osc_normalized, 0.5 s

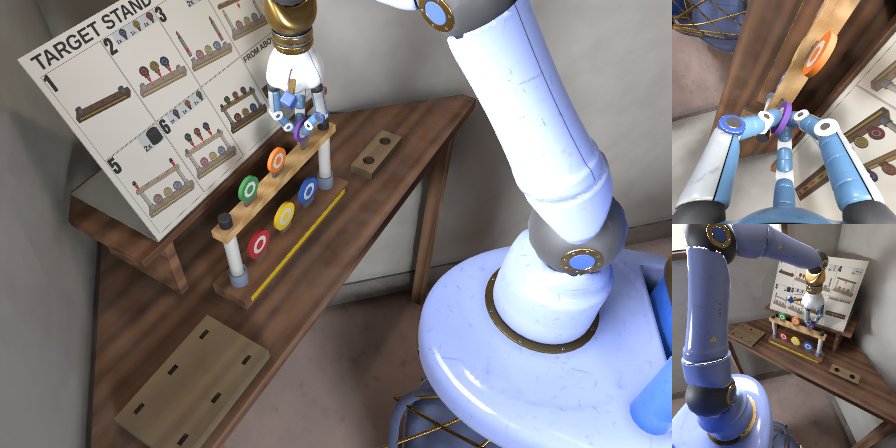R 450 -243 1013, 0 1 -100, 90 -43 -1, 0, tips 0 -12 146, 4 4 145, -5 4 145. Base. Camera 286 490 1620, 9 -65 -75, -99 -13 -1

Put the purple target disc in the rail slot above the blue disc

[-0.004, 0.001, -0.055, 0.000, 0.000, 0.000, 0.51, 0.000, 0.000, 0.000, 0.000, 0.000, 0.000, 0.000, 0.000, 0.000, 0.000, 0.000, 0.000]
